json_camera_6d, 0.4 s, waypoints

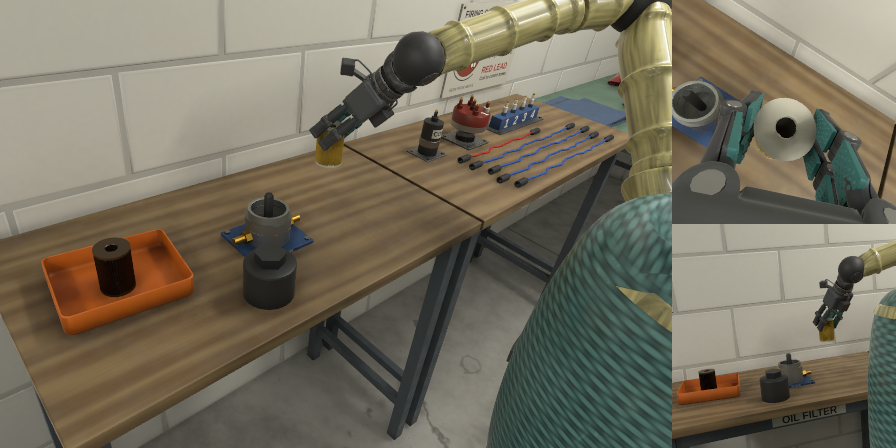R -9 -186 967, -64 39 66, 50 -44 75, 54. Camera 1428, 11 -83 -55
{"arm": {"position": [-0.009, -0.186, 0.967], "rotation": [-0.585, -0.807, -0.084, 0.499, -0.440, 0.747], "gripper": 0.054}}

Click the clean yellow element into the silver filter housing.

{"arm": {"position": [-0.117, -0.124, 0.876], "rotation": [-0.650, -0.727, -0.221, 0.283, -0.502, 0.817], "gripper": 0.043}}
